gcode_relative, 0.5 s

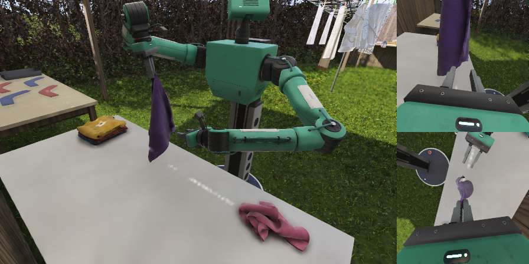R 584 -88 1255, -10 17 -98, 88 47 -1, 4. L 558 56 1032, -18 -94 -30, -98 19 -1, 36. Base. Camera 1099 567 1461, -68 -54 -49, -64 77 3

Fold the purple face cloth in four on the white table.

T1 G91 G1 X0.5 Y-0.6 Z0.1 A0.0 B0.1 C12.0 S0.4
T2 G91 G1 X-11.3 Y-25.1 Z7.0 A-0.4 B-0.2 C-4.5 S35.8
